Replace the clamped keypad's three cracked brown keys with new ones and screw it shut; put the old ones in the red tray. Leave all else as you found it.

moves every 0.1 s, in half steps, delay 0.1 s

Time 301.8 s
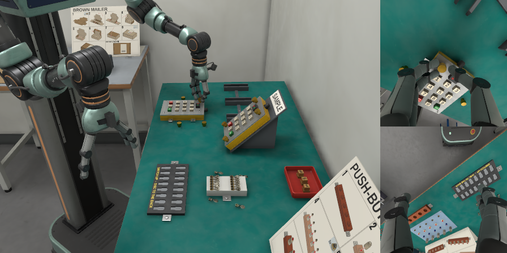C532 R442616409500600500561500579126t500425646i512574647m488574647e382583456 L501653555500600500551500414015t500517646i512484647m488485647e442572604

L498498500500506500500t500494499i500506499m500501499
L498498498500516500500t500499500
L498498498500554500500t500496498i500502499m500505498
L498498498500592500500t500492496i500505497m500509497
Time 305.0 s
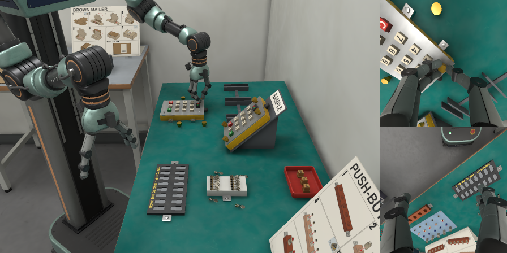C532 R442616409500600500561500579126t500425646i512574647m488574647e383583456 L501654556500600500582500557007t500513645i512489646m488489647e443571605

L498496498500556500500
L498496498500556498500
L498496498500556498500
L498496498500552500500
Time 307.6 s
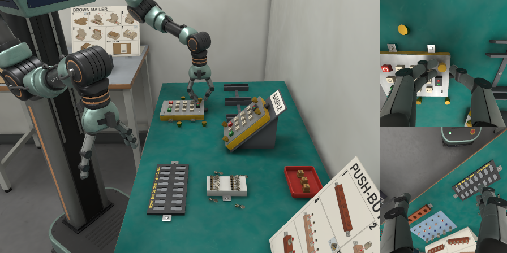C532 R442616409500600500561500579126t500425646i512574647m488574647e382583456 L501653556500600500600500492022t500520646i512481646m488480647e443571605

L496482499500494500500
L495480495500484500500
L491486488500466500500
L485492479500444500500
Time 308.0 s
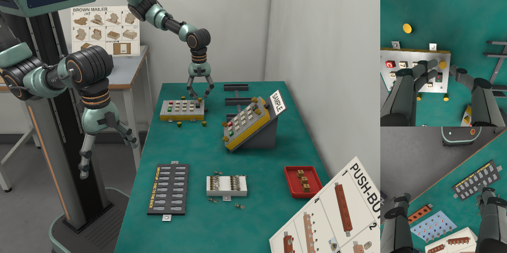C532 R442616409500600500561500579126t500425646i512574647m488574647e382583456 L501650555500600500600500497022t500520646i512481646m488481647e444570607

L479496470500424500500
L473498463500410500500
L472498459500400500500
L472498459500396500500
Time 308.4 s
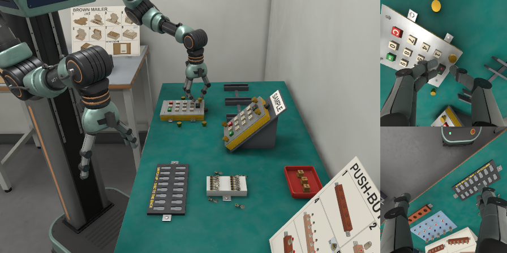C532 R442616409500600500561500579126t500425646i512574647m488574647e382583456 L497649549500600500587500548022t500520646i512481646m488481647e439574602

L472498459500396500500
L472498459500396500500
L471498459500394500500
L471498459500396500500
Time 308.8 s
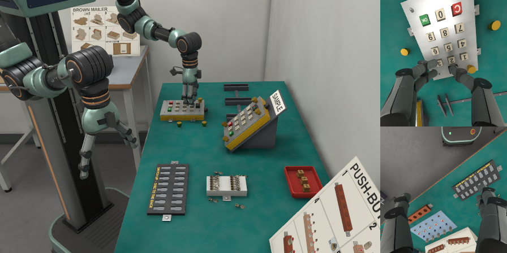C532 R442616409500600500561500579126t500425646i512574647m488574647e383583456 L491649540500600500527500596022t500520646i512481646m488481647e432580593

L472498459498396500500
L472498459498396500500
L472498459500394500500
L472498459500394500500
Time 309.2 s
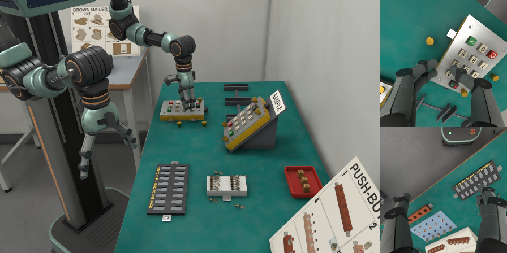C532 R442616409500600500561500579126t500425646i512574647m488574647e383583456 L486649531500600499452500588022t500520646i512481646m488481647e425584583

L473498461500400500500
L476498466500412500500
L479498472500426500500
L485500481500446500500
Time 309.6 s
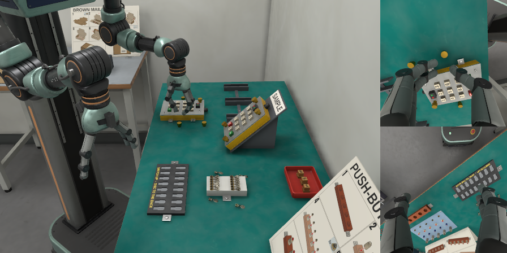C532 R442616409500600500561500579126t500425646i512574647m488574647e383583456 L480649523500600500405500532022t500520646i512481646m488481647e418586572

L492500490500470500500
L495498495500486500500
L498498500
hold
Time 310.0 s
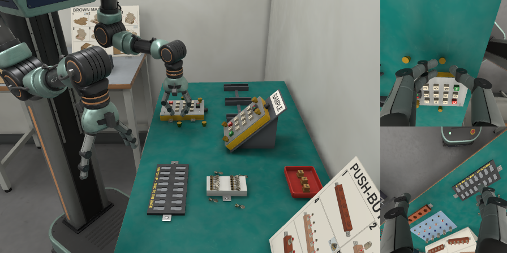C532 R442616409500600500561500579126t500425646i512574647m488574647e382583456 L478649520500600500400500505022t500520646i512481646m488481647e415586568

hold
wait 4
L500500502
hold
hold
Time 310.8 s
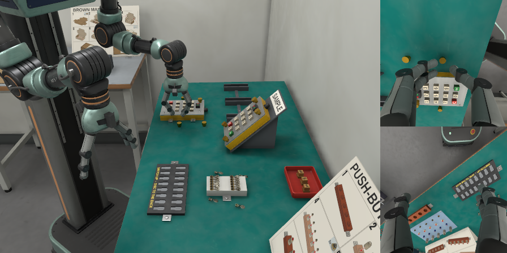C532 R442616409500600500561500579126t500425646i512574647m488574647e382583456 L479649520500600500400500505022t500520646i512481646m488481647e415586568

L498502500
L498518502
L500536502498502498500
L500542502
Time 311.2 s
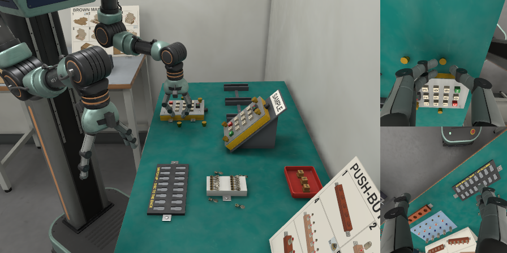C532 R442616409500600500561500579126t500425646i512574647m488574647e382583456 L479652520500600500400500505022t500520646i512481646m488481647e415586568

L498536500500500500500
L498524500
L498516500
L498510500
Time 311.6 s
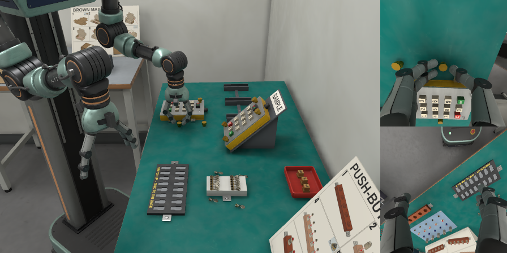C532 R442616409500600500561500579126t500425646i512574647m488574647e382583456 L479660520500600500400500506022t500520646i512481646m488481647e416586568

hold
L498500502
hold
hold
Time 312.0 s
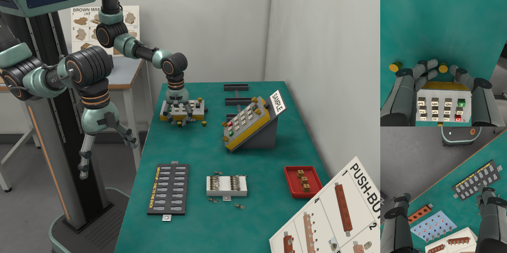C532 R442616409500600500561500579126t500425646i512574647m488574647e382583456 L479661520500600500400500506022t500520646i512481646m488481647e417586567

hold
Lt500495500i500504501m500506500
hold
Lt500495500i500505500m500506500
Lt500495500i500506500m500506500
Lt500495500i500506500m500506500
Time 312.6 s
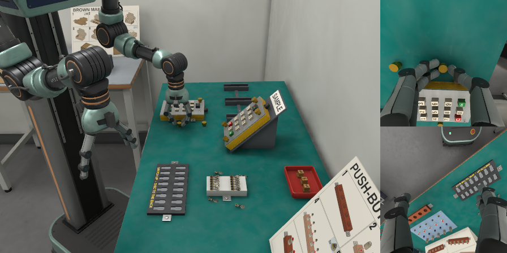C532 R442616409500600500561500579126t500425646i512574647m488574647e382583456 L479661520500600500400500506013t500515646i512485647m488486647e417586568

Lt500499500i500506500m500506500
Lt500497499i500502499m500503499
L498500500t500492496i500505497m500505497
Lt500487494i500507496m500507496
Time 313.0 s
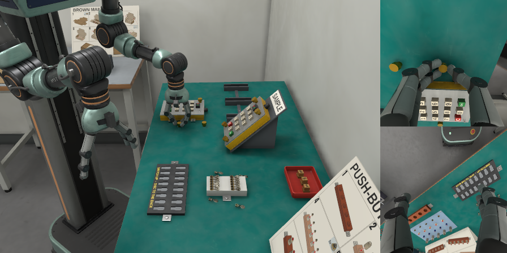C532 R442616409500600500561500579126t500425646i512574647m488574647e382583456 L479661520500600500400500506009t500515646i512488647m488489648e417586568

hold
L498496500i500508497m500508497
L498492500i500509497
L498486500500488500500
